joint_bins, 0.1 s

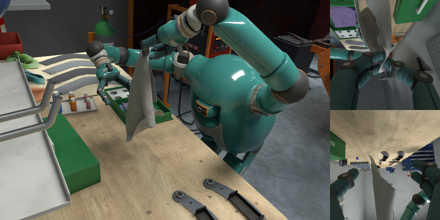R joints 90 73 -35 98 -51 69 48, 524 -101 159, 2 85 -53, -100 2 1, 89, tips 0 -53 145, 12 53 146, -12 53 147. L joints 150 68 -77 67 -38 82 41, 543 90 398, 17 -75 -63, 97 2 24, 0, tips 0 6 143, 12 -8 146, -12 -7 145. Torso joints 374. Base. Camera 978 697 654, -56 -66 -51, -79 61 7

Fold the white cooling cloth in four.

129 130 127 132 126 124 133 177 128 129 128 128 128 128 128 130 128 129 130 127 133 125 124 134 0 128 128 128 128 128 128 128 128 128 128 128 128 128
